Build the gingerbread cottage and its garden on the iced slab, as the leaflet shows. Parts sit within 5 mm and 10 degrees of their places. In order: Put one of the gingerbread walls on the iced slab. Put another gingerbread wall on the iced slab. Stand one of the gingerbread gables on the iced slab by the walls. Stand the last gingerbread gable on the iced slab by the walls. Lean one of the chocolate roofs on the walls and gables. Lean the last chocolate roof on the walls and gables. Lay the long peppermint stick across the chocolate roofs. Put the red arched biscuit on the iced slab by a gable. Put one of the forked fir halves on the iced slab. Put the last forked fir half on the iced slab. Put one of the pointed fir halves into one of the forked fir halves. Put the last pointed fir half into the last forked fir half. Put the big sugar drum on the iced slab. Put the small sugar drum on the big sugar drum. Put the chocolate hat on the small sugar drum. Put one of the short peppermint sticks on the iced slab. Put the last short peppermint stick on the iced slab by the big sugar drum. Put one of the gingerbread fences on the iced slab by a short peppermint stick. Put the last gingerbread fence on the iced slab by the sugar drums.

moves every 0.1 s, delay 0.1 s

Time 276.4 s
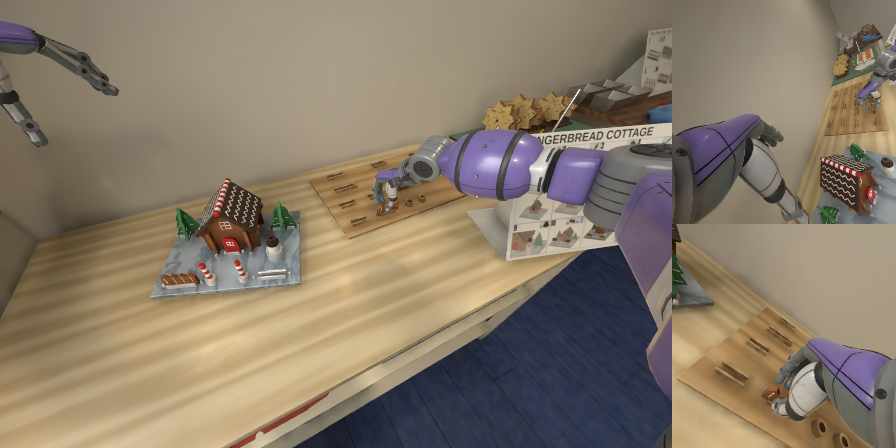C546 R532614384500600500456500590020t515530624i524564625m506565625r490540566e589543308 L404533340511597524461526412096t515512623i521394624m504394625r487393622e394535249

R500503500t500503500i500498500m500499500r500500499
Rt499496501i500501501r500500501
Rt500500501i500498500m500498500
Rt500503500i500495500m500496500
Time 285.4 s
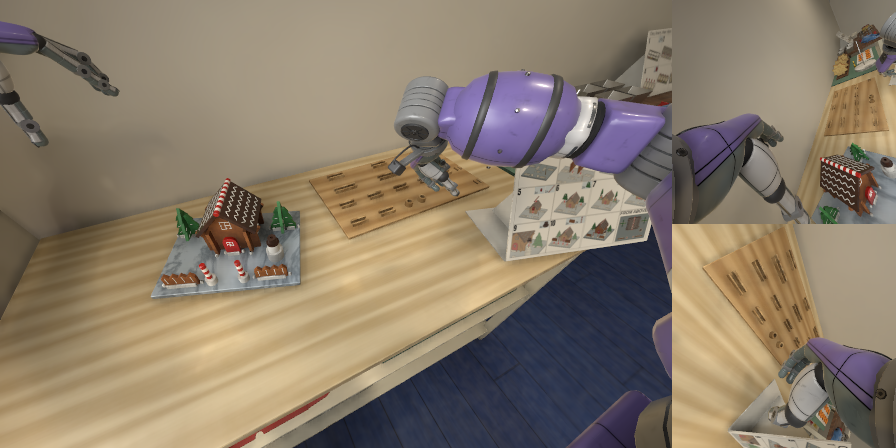C546 R560580360573567484483540590043t515518624i524576625m506576625r490540566e592531308 L404533341511597524461526412096t515512623i521394624m504394625r487393622e394535249

R553498515496495488500
R552501514497496489500
R548505509497497492500
R541508504498498494500
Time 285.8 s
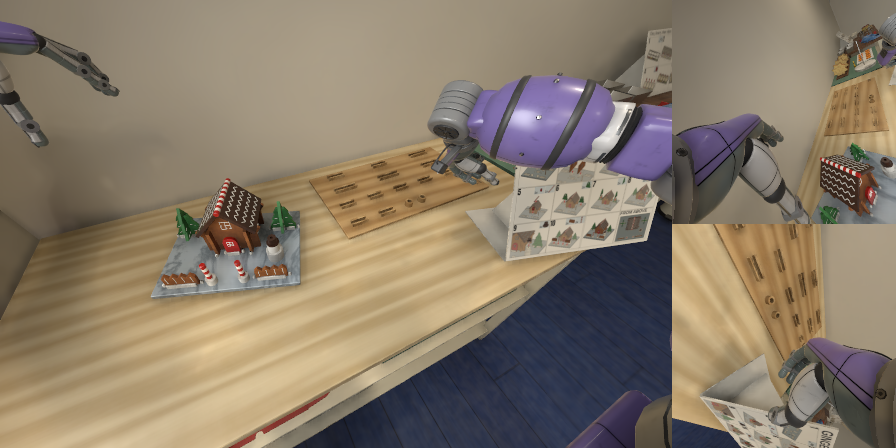C546 R583579366583553484485548586043t515518624i524576625m506576625r490540566e598531302 L404533341511597524461526412096t515512623i521394624m504394625r487393622e394535249

R530509500
R518507499500499499500
R507504499
hold
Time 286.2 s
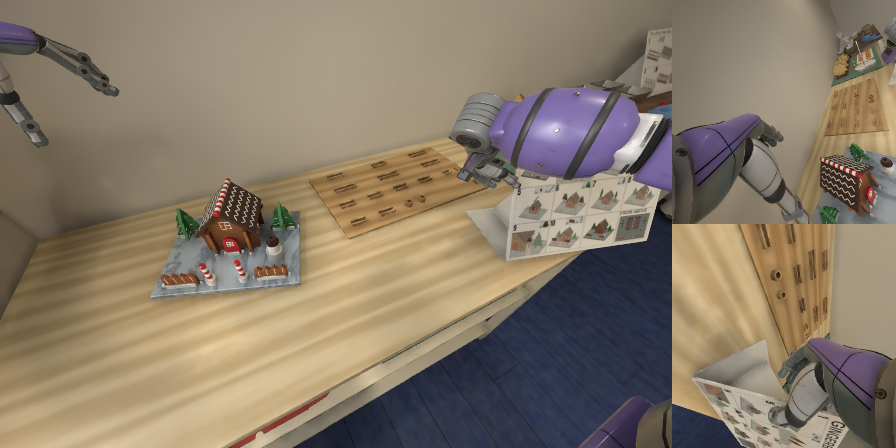C546 R594582366585550485486550585043t515518624i524576625m506576625r490540566e603532298 L404533341511597524461526412096t515512623i521394624m504394625r487393622e394535249

hold
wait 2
R507504499
R515508498
R520510498
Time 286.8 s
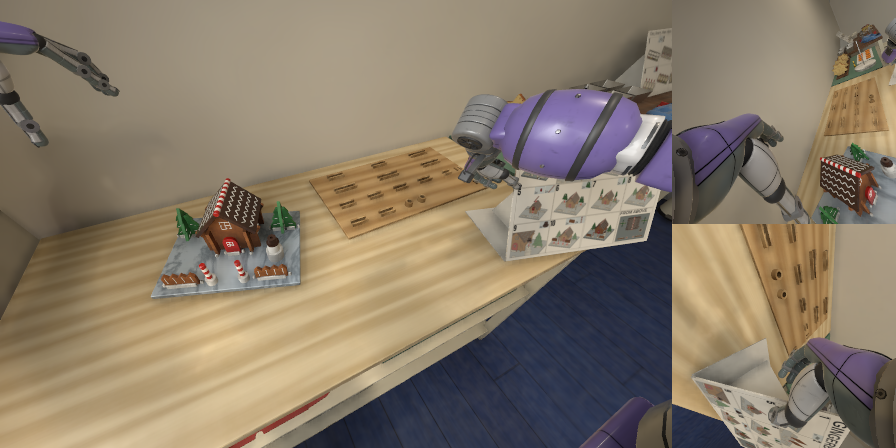C546 R594583366585550485485550585043t515518624i524576625m506576625r490540566e604532297 L404533341511597524461526412096t515512623i521394624m504394625r487393622e394535249

R521510498
R519510498
R516509498
R509505499
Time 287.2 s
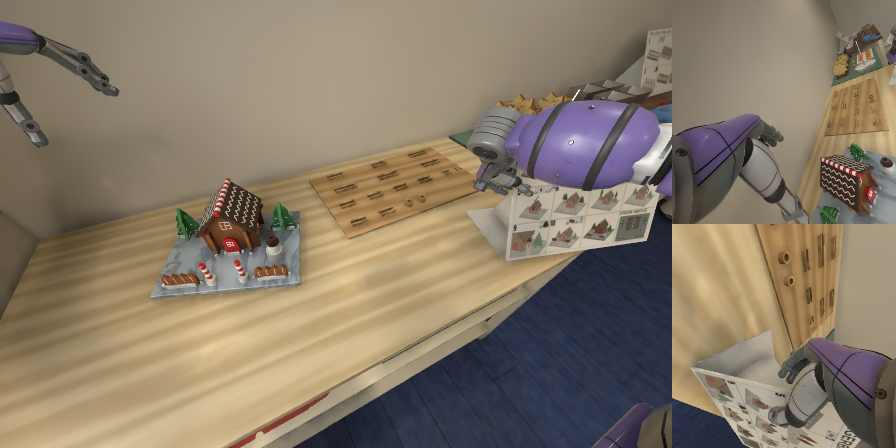C546 R603587365586550485486550585043t515518624i524576625m506576625r490540566e607532293 L404533341511597524461526412096t515512623i521394624m504394625r487393622e394535249

hold
Rr500500501
Rt500504500i500498500m500498500
Rt500506500i500496500m500495500
hold
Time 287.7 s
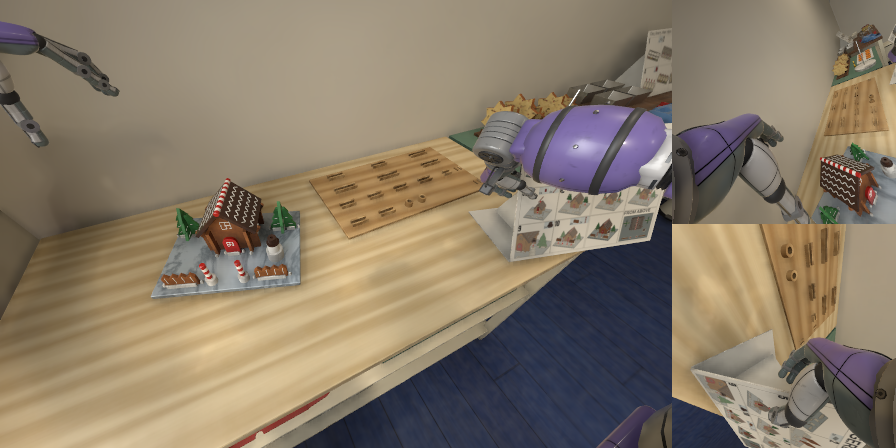C546 R606589365586550485486550585043t515518624i524576625m506576625r490540566e607532292 L404533341511597524461526412096t515512623i521394624m504394625r487393622e394535249

Rt500505500i500496500m500495500
Rt500504500i500496500m500495500
Rt500504500i500496500
Rt500504500i500496500m500495500
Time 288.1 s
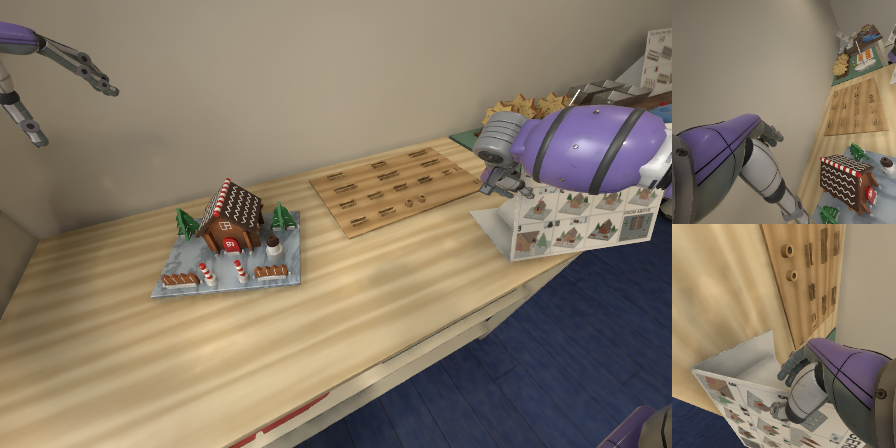C546 R606589365586550485486550585030t515525625i524571625m506569625r490540566e607532292 L404533341511597524461526412096t515512623i521394624m504394625r487393622e394535249

Rt500505500i500496500m500495500
Rt500505500i500496500m500495500
Rt500505500i500496500m500495500
Rt500505500i500496500m500495500
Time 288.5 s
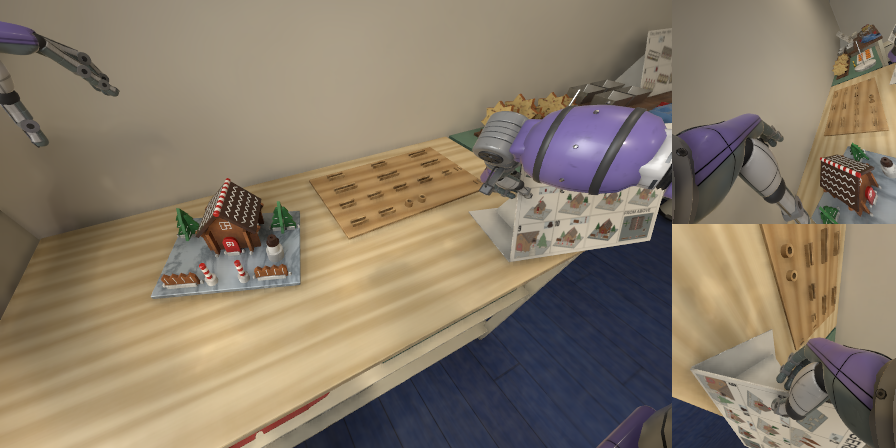C546 R606589365586550485486550585021t515529625i524567625m506564625r490540566e607532292 L404533341511597524461526412096t515512623i521394624m504394625r487393622e394535249

Rt500505500i500496500m500495500
Rt500505500i500496500m500495500
Rt500505500i500496500m500495500
Rt500500499i500496500m500495500
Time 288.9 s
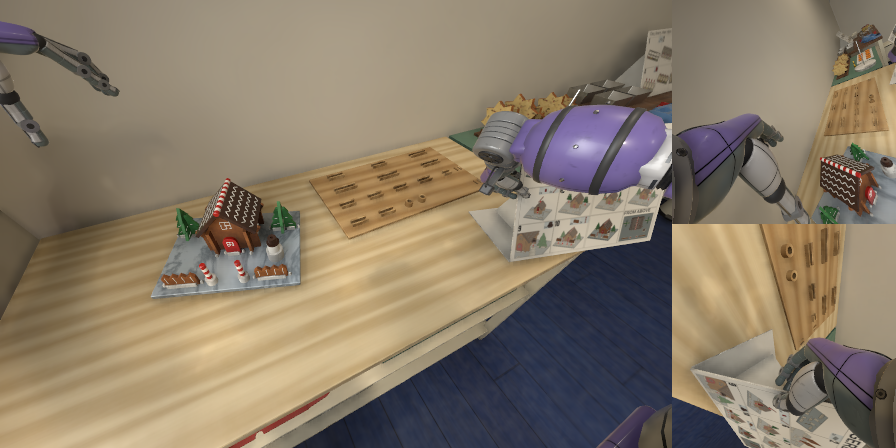C546 R606589365586550485486550585009t515535625i524561625m506557625r490540566e607532292 L404533341511597524461526412096t515512623i521394624m504394625r487393622e394535249

Rt500499499i500496500m500495500
Ri500496500m500496500
Ri500496500
Ri500496500m500499500
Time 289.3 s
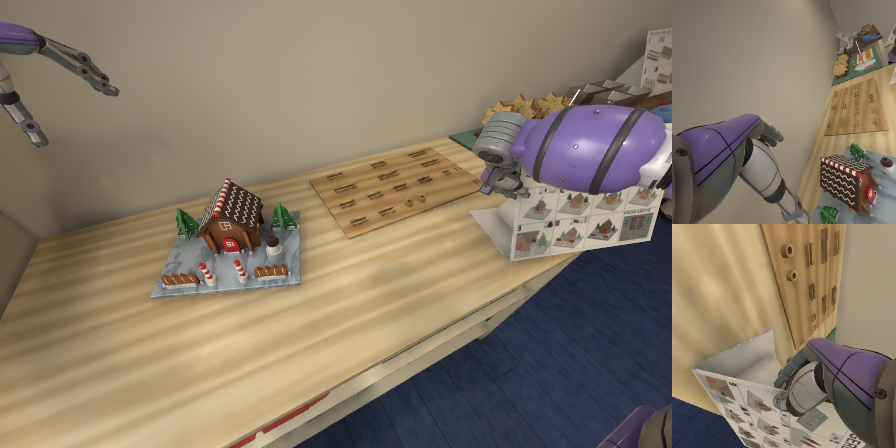C546 R606589365586550485486550585004t515535624i524556625m506552626r490540566e607532292 L404533341511597524461526412096t515512623i521394624m504394625r487393622e394535249

Ri500495500
Rt501507498i499498499m500496498r500500499
Rt501513496i499496497m499493496r500500497
R500500499t501514496m499493496
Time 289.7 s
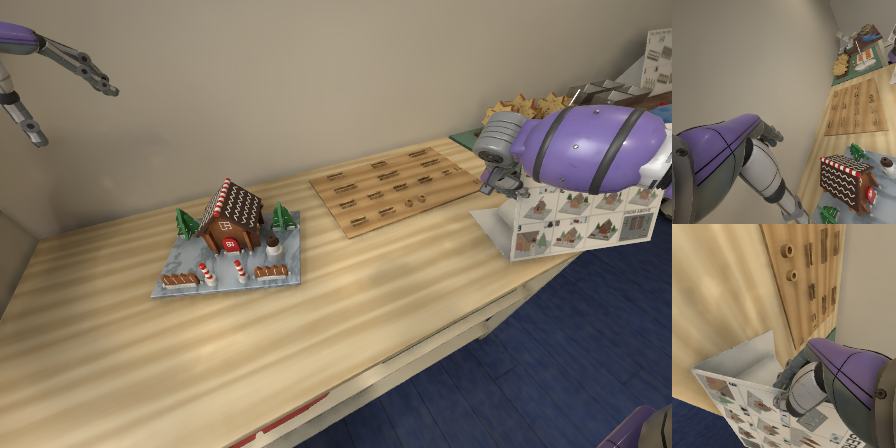C546 R606589365586550485486550585001t515535624i524551625m506551626r490540566e607532292 L404533341511597524461526412096t515512623i521394624m504394625r487393622e394535249

R494500497t501515495i499496498m499492496r500500497
R487500495500499500500t502517494i498494498m499490495r500500497
R478500492500498500500
R472500489500498500500t502518493i499493497m500489494r500500497
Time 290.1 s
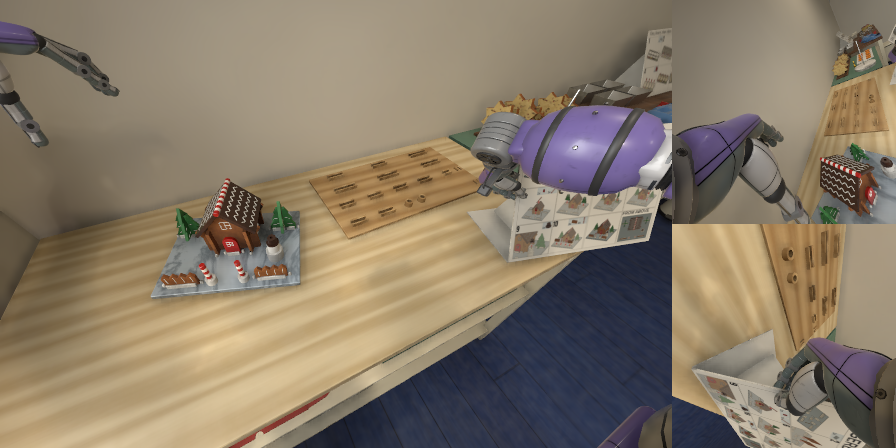C546 R604589364586550485486550585000t515538624i523551624m506551625r490541563e607532292 L404533341511597524461526412096t515512623i521394624m504394625r487393622e394535249

R468500487500498500500i499493497m501488494r500500497
R466500485500497500500t503519492
R464501484500497500500t502521491i498493497m496488493r500501497e492500510
R464501484500498500500t502524489i498492496m496487492e490499512
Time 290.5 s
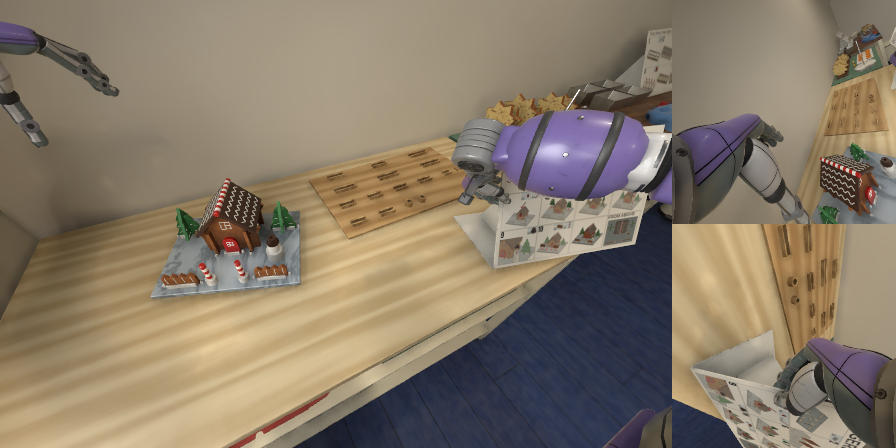C546 R591589359586550489482550585000t515537624i523550624m509550625r490541559e606533294 L404533341511597524461526412096t515512623i521394624m504394625r487393622e394535249

R464500485500498500500t503525489i498491496m496486492
R465501485499498500500r500501499
R464500485499497500500t503525489
R464500485500497500500m497486491r500501499
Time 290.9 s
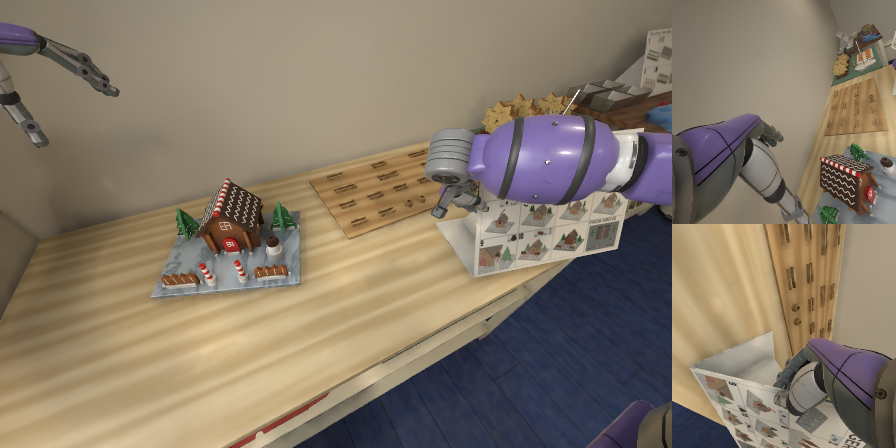C546 R576589352586550493479550584000t515538624i524550624m507550625r490542557e601533299 L404533341511597524461526412096t515512623i521394624m504394625r487393622e394535249

R465501485500498500500
R465500485500498500500e479502518
R464500485500497500500e478501518
R464500485500497500500
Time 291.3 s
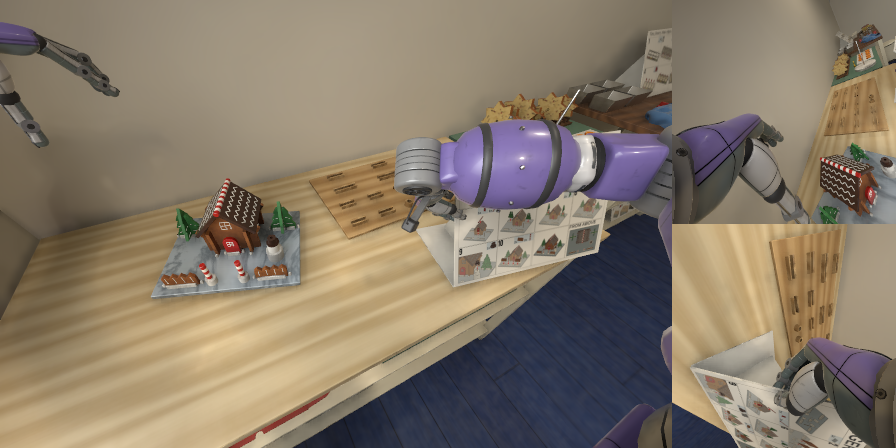C546 R561589346587550496475550583000t515538624i524550624m507550625r490543556e594535306 L404533341511597524461526412096t515512623i521394624m504394625r487393622e394535249

R465501485499498500500
R465501485499498500500e471502518
R464500484500497500500i497492497e469497518
R464500484500497500500e466491518
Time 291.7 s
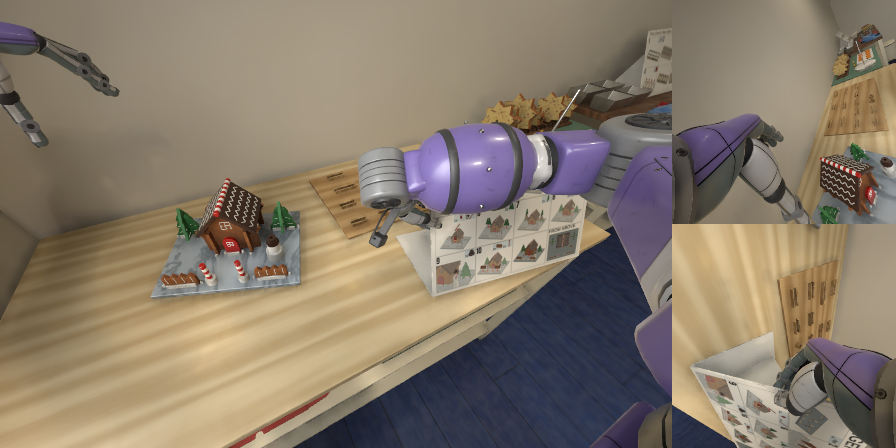C546 R548589340587550499472550582000t515538624i524550624m507550625r490543556e584536313 L404533341511597524461526412096t515512623i521394624m504394625r487393622e394535249

R465500485500498500500e464487517
R465500485500498500500e462488515
R465500485500497500500e462488513
R465500485500497500500e462490511
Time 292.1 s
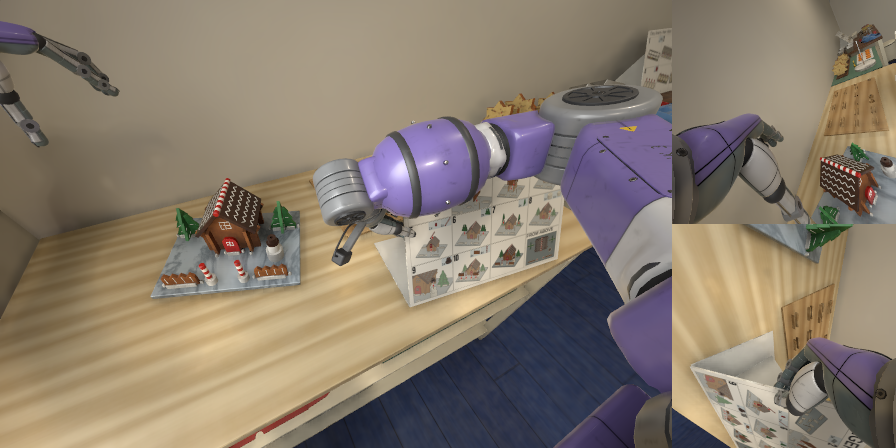C546 R533589334587549503469550581000t515538624i523550624m507550625r490543556e569531320 L404533341511597524461526412096t515512623i521394624m504394625r487393622e394535249

R469500486500498500500e465492508
R473500488500498500500e469492505
R480501492e477492503
R487500494t503520492i499494497m498489493e483494501
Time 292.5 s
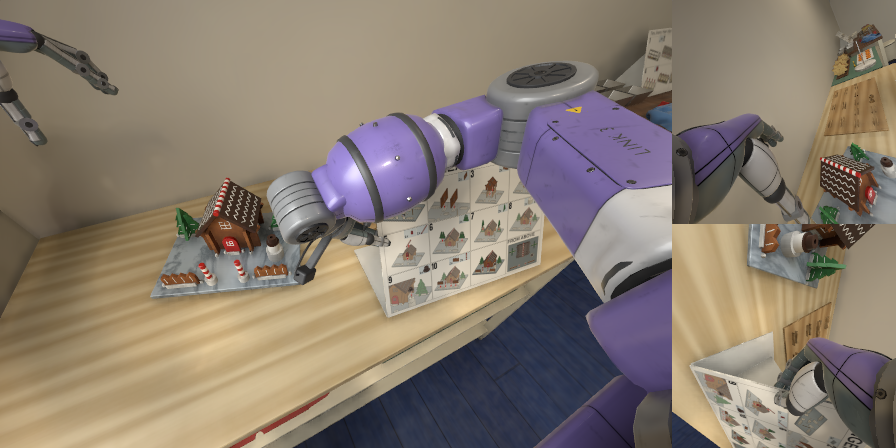C546 R519588327587549506466550580000t515538624i523550624m507550625r490543556e553528323 L404533340511597524461526412096t515512623i521394624m504394625r487393622e394535249

R494500497t501507498i500498499m499496498e493496501
Rt500499500i500501500m501500500e497498500
Rt500499500i500501500m504501500
Rt500499500i500502500m502502500
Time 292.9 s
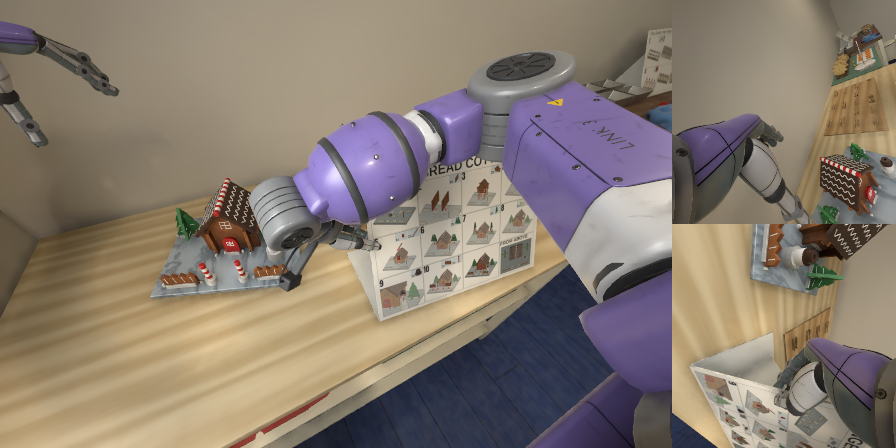C546 R515589325587549507465550580000t515537624i523551624m504550625r490543556e549526324 L404533340511597524461526412096t515512623i521394624m504394625r487393622e394535249

Rt500498500i500502500m501502500
Rt500495499i500507500m501507499r500499502
R500500500t500488500i500513501m500515500r500499505
Ri500514501m499516500r500499505
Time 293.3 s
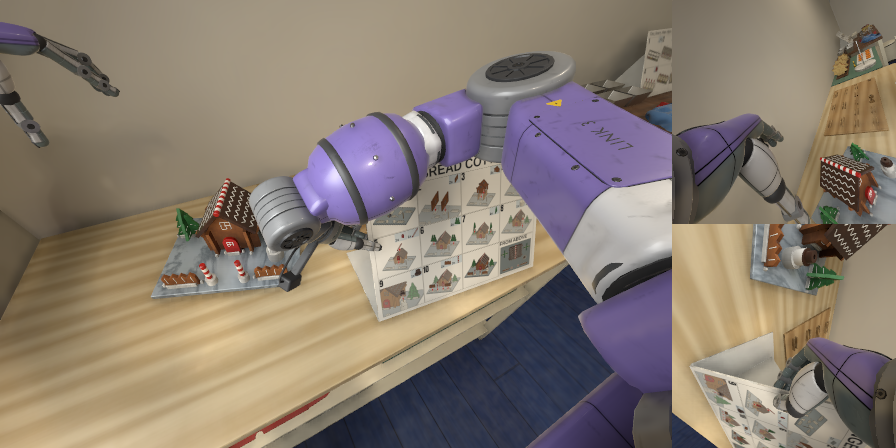C546 R515589325587549507465550579005t515534624i523554624m508554625r490542556e549526324 L404533341511597524461526412096t515512623i521394624m504394625r487393622e394535249

Rt500493501r500499506
Rt500499500i501505500r500499505
Rr500499505
Rt500501500
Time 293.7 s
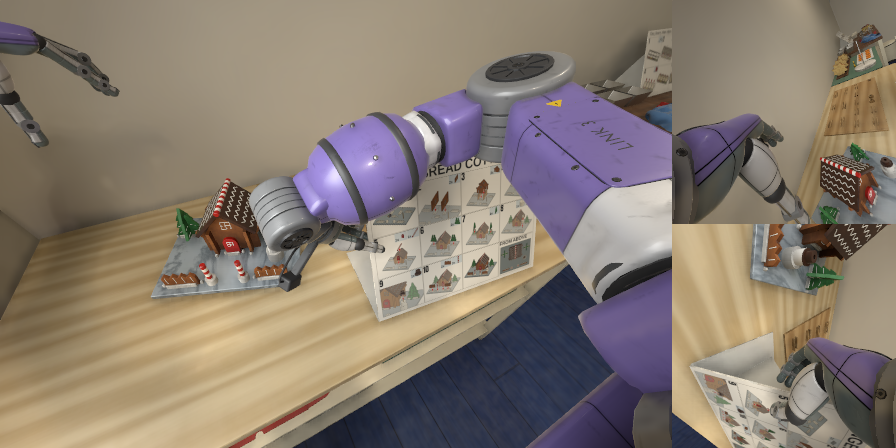C546 R515589325587549507465550579030t515524624i523568625m507569625r490541563e549526324 L404533341511597524461526412096t515512623i521394624m504394625r487393622e394535249

hold
hold
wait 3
R490495499e489491500
R480489498e479482500
